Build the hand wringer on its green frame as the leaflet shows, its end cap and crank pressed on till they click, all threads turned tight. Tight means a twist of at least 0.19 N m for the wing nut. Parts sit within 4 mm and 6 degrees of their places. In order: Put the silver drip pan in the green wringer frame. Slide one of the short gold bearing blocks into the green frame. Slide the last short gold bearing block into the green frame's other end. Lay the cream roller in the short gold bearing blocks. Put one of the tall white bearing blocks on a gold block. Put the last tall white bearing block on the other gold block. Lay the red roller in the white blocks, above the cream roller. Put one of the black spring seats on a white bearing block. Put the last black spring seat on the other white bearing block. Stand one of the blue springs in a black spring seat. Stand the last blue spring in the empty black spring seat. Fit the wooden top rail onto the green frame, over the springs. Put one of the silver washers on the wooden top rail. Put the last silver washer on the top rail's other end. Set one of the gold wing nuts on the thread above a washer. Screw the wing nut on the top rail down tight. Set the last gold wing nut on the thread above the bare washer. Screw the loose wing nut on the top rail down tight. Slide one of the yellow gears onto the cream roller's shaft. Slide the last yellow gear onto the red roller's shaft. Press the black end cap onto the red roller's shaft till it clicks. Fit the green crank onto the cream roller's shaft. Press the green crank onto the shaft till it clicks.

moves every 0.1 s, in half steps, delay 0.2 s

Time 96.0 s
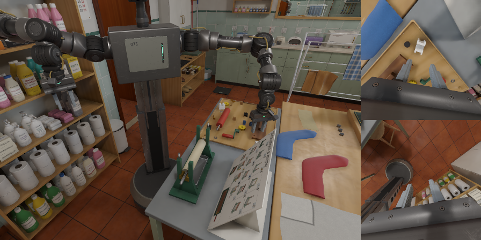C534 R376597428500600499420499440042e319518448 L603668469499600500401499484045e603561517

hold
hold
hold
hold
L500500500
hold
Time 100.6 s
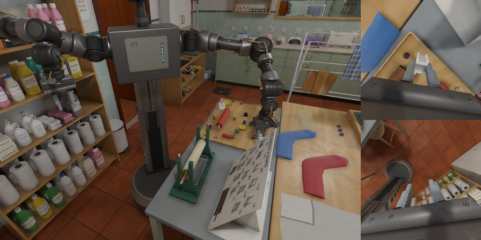C534 R376597428500600499420499440042e319518448 L603663460500600499401500490027e602558511

L403398435502472502500
L393410428502468502500
L388418425502466500500e453440414
L382430422502466500500e440434405
L378434420500464500500e428430403
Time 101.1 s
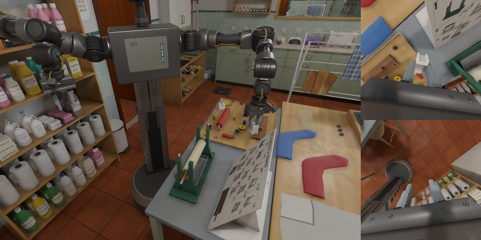C534 R376598428500600499420499440042e319518448 L582638445500600499405499467027e596546498

L376442418500462500500e422452405
L376448418500462500500e414456408
L374454418500464502500e404462409
L374460418500464502500e395468412
L374466418500462500500e385472417
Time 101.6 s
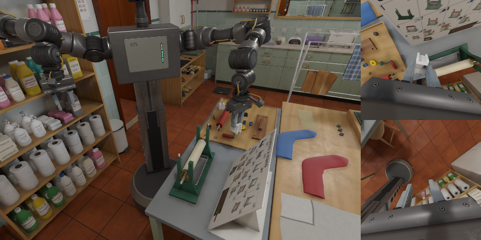C534 R376598428500600499420499440042e319518448 L553623426500600500420500441027e576533475

L373470415500462500500e376478422
L371476413498462500500e367490427
L371484413498462500500
L376496418500462500500
L387506427500466500500e356520454
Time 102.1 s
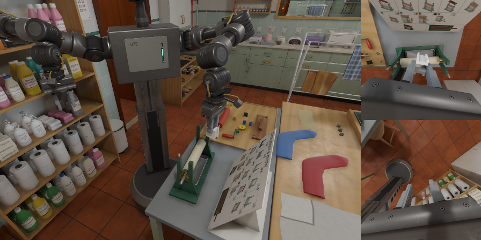C534 R376598428500600499420499440042e319518448 L522616406500600500442500419027e545529457

L414520444498474500500e383526467
L446528464498484500500e424528481
L476524483
hold
hold
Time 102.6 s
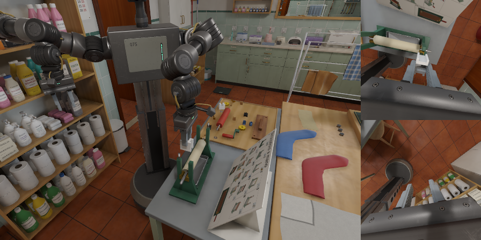C534 R375598428500600499420500440042e319518448 L500620392500600500462500408027e520536449

hold
hold
hold
hold
hold
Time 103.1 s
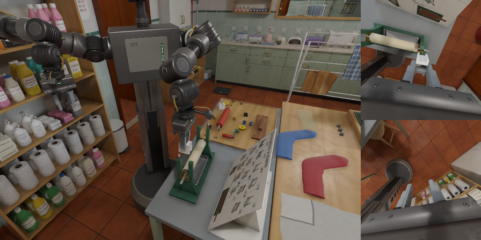C534 R376598428500600499420499440042e319518448 L500620391500600500462500408027e520536449

hold
hold
hold
L502500500
hold
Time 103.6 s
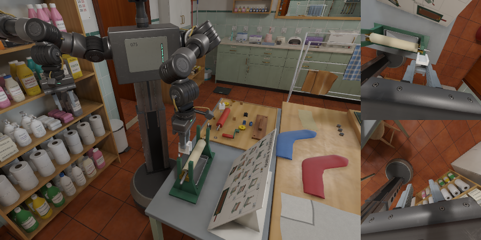C534 R376598428500600499420499440042e319518448 L500620391500600500462500408027e520536449

hold
hold
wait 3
L498526500
L498550502
L498562502
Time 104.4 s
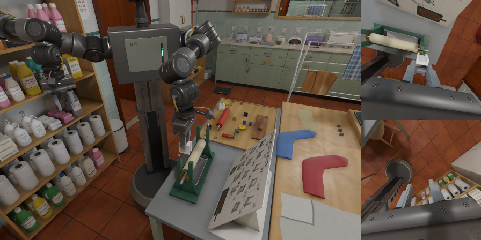C534 R376598428500600499420499440042e319518448 L500621391500600500462500408027e521536449

L500552500
L500540498
L500532500
L500534500
L500546502
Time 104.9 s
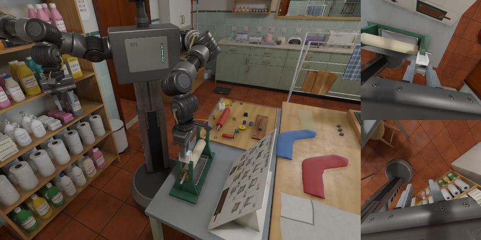C534 R376598428500600499420499440042e319518448 L500633391500600500462500408027e520545447

L500556500
L500558500
L500562500
L500558500498498500500
L500548500
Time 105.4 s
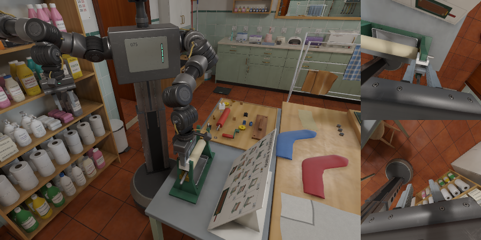C534 R376598428500600499420499440042e319518448 L500646391500600500462500408027e519554447

L500532500
L500516500
L502506500
hold
hold
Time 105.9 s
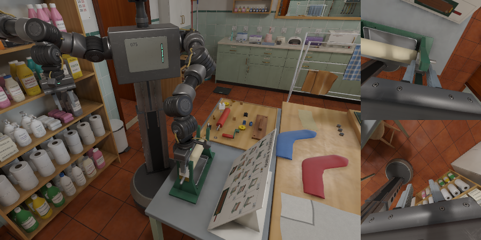C534 R376598428500600499420499440042e319518448 L500653391500600499462499407027e517560447

L502502500500500500515
hold
hold
hold
L500488502
L500468502
